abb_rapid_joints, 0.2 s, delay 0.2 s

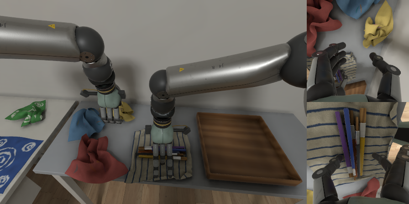R joints 110 6 -115 99 -66 24 -5, 453 5 26, -14 -2 -99, -99 -10 14, 75, tips 0 -49 145, 23 101 131, 0 44 146, -23 101 131. L joints 127 36 -121 113 -68 9 -17, 553 191 132, 26 1 -97, 97 -2 26, 60, tips 0 40 145, 23 -38 147, 0 -38 147, -23 -38 147. Torso joints 616. Base. Camera 140 9 551, 75 7 -66, 9 -100 0
T_ROB_R: MoveAbsJ [110.0,6.4,-114.6,98.7,-66.2,24.0,-4.5], vmax, fine, tool0;
T_ROB_R: g_MoveTo 75.1;
T_ROB_R: Set_thumb [0.0,-49.0,144.6];
T_ROB_R: Set_index [23.0,100.8,130.8];
T_ROB_R: Set_middle [0.0,43.8,146.5];
T_ROB_R: Set_ring [-23.0,100.8,130.9];
T_ROB_L: MoveAbsJ [127.4,36.3,-120.9,113.4,-67.6,9.3,-16.9], vmax, fine, tool0;
T_ROB_L: g_MoveTo 59.7;
T_ROB_L: Set_thumb [0.0,39.5,144.9];
T_ROB_L: Set_index [23.0,-37.7,146.7];
T_ROB_L: Set_middle [0.0,-37.9,146.6];
T_ROB_L: Set_ring [-23.0,-37.8,147.1];
Set_torso [615.9];
Set_base [0.0,0.0,0.0];

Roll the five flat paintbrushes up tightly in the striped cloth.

T_ROB_R: MoveAbsJ [111.4,9.0,-114.2,101.8,-66.6,22.9,-4.2], vmax, fine, tool0;
T_ROB_R: g_MoveTo 72.4;
T_ROB_R: Set_thumb [0.0,-45.8,144.9];
T_ROB_R: Set_index [23.0,103.0,128.8];
T_ROB_R: Set_middle [0.0,43.7,146.5];
T_ROB_R: Set_ring [-23.0,103.1,128.6];
T_ROB_L: MoveAbsJ [127.4,36.4,-120.9,113.5,-67.6,9.3,-16.9], vmax, fine, tool0;
T_ROB_L: g_MoveTo 60.1;
T_ROB_L: Set_thumb [0.0,39.9,145.0];
T_ROB_L: Set_index [23.0,-37.4,146.7];
T_ROB_L: Set_middle [0.0,-38.3,146.6];
T_ROB_L: Set_ring [-23.0,-38.2,147.1];
